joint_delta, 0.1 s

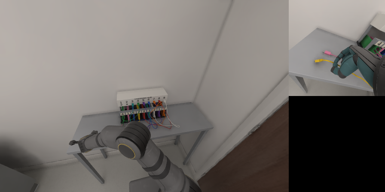R joints -44 39 14 93 -74 37 136, 445 416 914, 12 39 -91, 95 -30 0, 0, tips 15 31 90, 16 42 92, 5 37 56. Torso joints 555. Base. Camera 25 142 1543, 79 -17 -59, -21 -98 0

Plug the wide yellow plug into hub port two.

R496527490491489496507501t500503498i501496497m500500500 B500500500
